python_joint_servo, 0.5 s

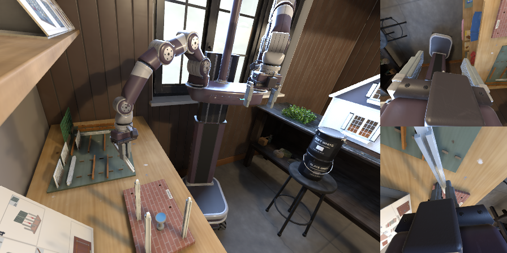R joints 49 45 50 49 13 31 73, 393 -535 963, 15 0 -99, -72 68 -11, 13. L joints -28 21 6 99 0 55 28, 415 1 1243, 0 0 -100, 0 -100 0, 94. Torso joints 897. Base. Camera 1019 -389 1448, -87 17 -46, 14 98 11
right.servo_j([0.858, 0.789, 0.873, 0.848, 0.224, 0.543, 1.279])
right.gripper.move(0.013)
left.servo_j([-0.486, 0.364, 0.098, 1.724, -0.001, 0.957, 0.487])
left.gripper.move(0.094)
torso.move(0.897)
base.move(0.000, 0.000, 0.000)

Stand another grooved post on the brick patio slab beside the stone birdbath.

right.servo_j([0.420, 0.744, 0.936, 0.842, -0.617, 0.594, 1.966])
right.gripper.move(0.000)
left.servo_j([-0.488, 0.363, 0.098, 1.726, 0.000, 0.956, 0.488])
